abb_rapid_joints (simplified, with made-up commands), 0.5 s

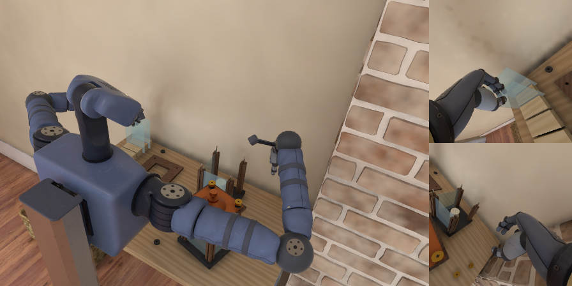R joints 80 85 -59 115 91 -70 12, 477 -365 1204, 5 2 -100, 94 33 6, 38, tips 15 21 124, 24 73 126, 6 74 126, -10 40 66, -21 39 59. L joints 79 62 -91 98 43 -60 49, 607 381 1006, 4 25 -97, -100 -4 -5, 2, tips 15 -39 124, 24 -56 125, 6 -55 126, -10 -40 66, -21 -39 59. Torso joints 782. Base. Camera -450 -606 1994, 71 36 -61, 51 -86 7
T_ROB_R: MoveAbsJ [80.4,85.4,-58.7,115.3,91.1,-70.2,11.8], v10, fine, tool0;
T_ROB_R: g_MoveTo 37.7;
T_ROB_R: Set_thumb [14.9,20.6,124.5];
T_ROB_R: Set_index [24.1,73.0,125.6];
T_ROB_R: Set_middle [6.1,73.6,125.8];
T_ROB_R: Set_ring [-10.1,40.5,65.6];
T_ROB_R: Set_little [-21.4,38.6,59.2];
T_ROB_L: MoveAbsJ [78.8,62.4,-91.0,98.3,43.2,-60.1,48.5], v10, fine, tool0;
T_ROB_L: g_MoveTo 1.5;
T_ROB_L: Set_thumb [14.7,-39.2,124.2];
T_ROB_L: Set_index [23.7,-56.0,125.2];
T_ROB_L: Set_middle [6.2,-55.5,125.5];
T_ROB_L: Set_ring [-9.7,-40.0,65.7];
T_ROB_L: Set_little [-21.5,-38.9,59.3];
Set_torso [781.8];
Set_base [0.0,0.0,0.0];

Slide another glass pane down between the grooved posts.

T_ROB_R: MoveAbsJ [80.3,85.5,-58.7,115.3,91.2,-70.2,11.7], v10, fine, tool0;
T_ROB_R: g_MoveTo 37.9;
T_ROB_R: Set_thumb [14.8,20.8,124.5];
T_ROB_R: Set_ring [-9.6,40.6,65.2];
T_ROB_R: Set_little [-20.7,38.7,58.5];
T_ROB_L: MoveAbsJ [80.3,62.9,-89.9,99.3,44.9,-62.0,47.0], v40, fine, tool0;
T_ROB_L: g_MoveTo 0.0;
T_ROB_L: Set_thumb [17.7,-64.9,113.0];
T_ROB_L: Set_index [21.6,-44.1,120.9];
T_ROB_L: Set_middle [5.3,-43.2,119.3];
T_ROB_L: Set_ring [-9.7,-40.5,63.2];
T_ROB_L: Set_little [-21.0,-39.4,56.8];
Set_base [-0.1,0.0,0.0];
